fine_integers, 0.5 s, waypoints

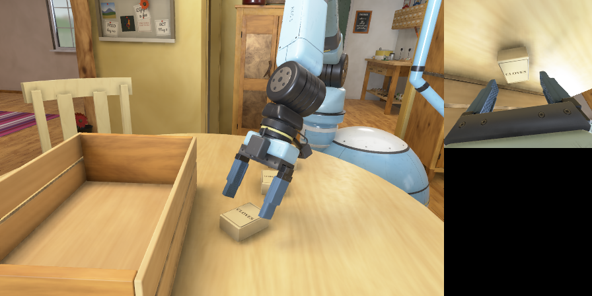R 424 766 819, 33 38 -87, -75 66 0, 84. Camera 411 1231 1091, 13 -93 -35, -99 -14 3
42409,76637,81899,-10952,24129,2967,8400

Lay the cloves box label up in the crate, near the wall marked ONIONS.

42742,76625,78654,-10428,24361,2803,8400
